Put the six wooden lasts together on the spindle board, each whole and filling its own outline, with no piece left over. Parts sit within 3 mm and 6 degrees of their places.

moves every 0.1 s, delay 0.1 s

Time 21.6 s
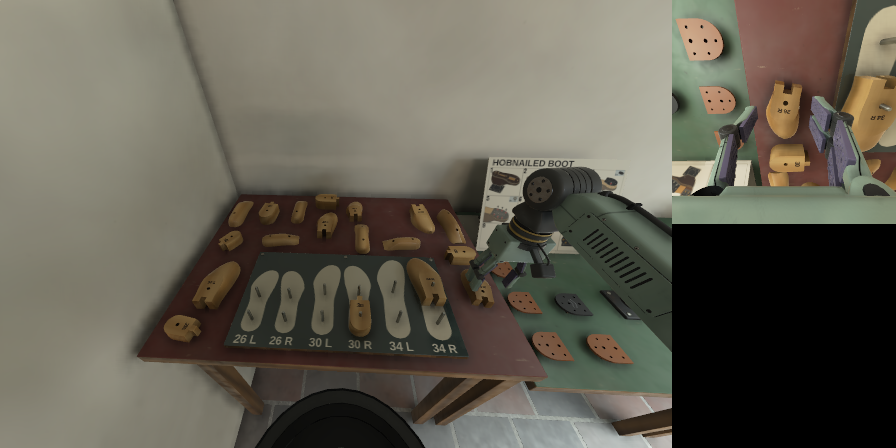C541 R590612323500600500400500506068e591566234

R499506500500500500496
R499513500
R500520500
R500523500
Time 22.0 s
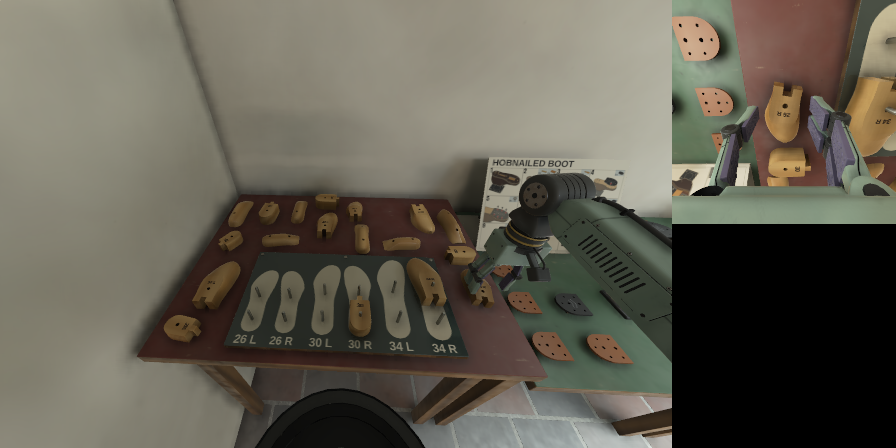C541 R590616323500600500400500506064e591567234

R500521500e501508498
R500515500
R500508500
hold
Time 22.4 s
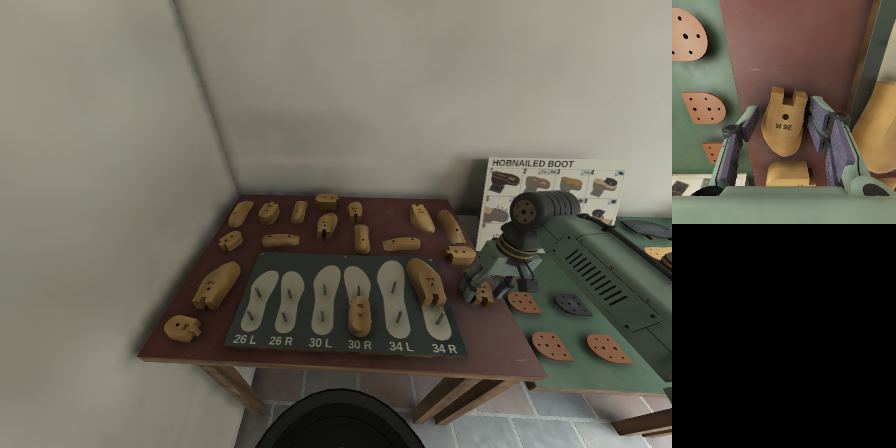C541 R590623323500600500400500506064e591571233

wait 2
R500500500500500500460
R500500500500500500460
R500500500500500500460
R500500500500500500460
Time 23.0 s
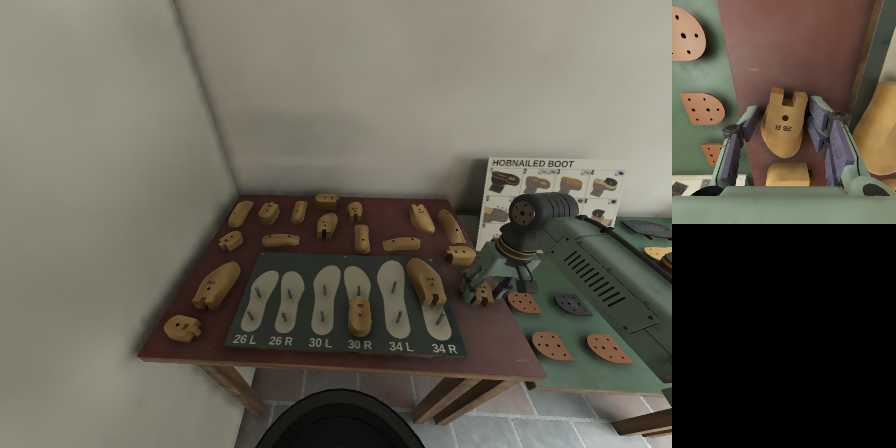C541 R590624323500600500400500506060e591571233

R500500500500500500460
R500500500500500500490
R500496500500500500490
R500489500500500500490
